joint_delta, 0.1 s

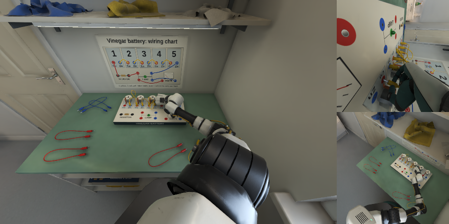R joints 0 48 91 35 -30 -49, 517 -557 909, 50 -61 -61, 77 63 0, 1, tips 18 35 106, 19 57 107, 6 45 63, -10 43 56, -22 42 51. Torso joints 380. Base. Head -50 45. Camera 51 -68 1483, 44 -54 -72, -77 -64 1

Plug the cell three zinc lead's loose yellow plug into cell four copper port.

R513491487508497480499t501507496i501492497m500499500r500500500l501500500 B500500500
